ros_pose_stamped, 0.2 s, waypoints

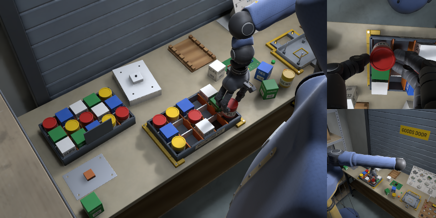R 371 -468 126, -1 0 -100, 39 92 -1, 46, tips 0 -35 176, 15 34 178, -15 34 178. Base. Camera 125 452 1268, 32 -52 -79, -85 -52 0
pose: {position: {x: 0.3706, y: -0.4681, z: 0.1264}, orientation: {x: -0.201, y: -0.980, z: 0.002, w: 0.006}}
gripper: {position: 0.0460}
thumb: {thumb_x: 0.0000, thumb_y: -0.0345, thumb_z: 0.1765}
index: {index_x: 0.0152, index_y: 0.0338, index_z: 0.1778}
middle: {middle_x: -0.0152, middle_y: 0.0341, middle_z: 0.1777}
base: {forward: 0.0000, left: 0.0000, turn_left: 0.000}

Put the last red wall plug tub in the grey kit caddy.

pose: {position: {x: 0.3702, y: -0.4691, z: 0.1059}, orientation: {x: -0.201, y: -0.980, z: 0.001, w: 0.004}}
gripper: {position: 0.0314}
thumb: {thumb_x: 0.0000, thumb_y: -0.0250, thumb_z: 0.1744}
index: {index_x: 0.0152, index_y: 0.0275, index_z: 0.1760}
middle: {middle_x: -0.0152, middle_y: 0.0273, middle_z: 0.1764}
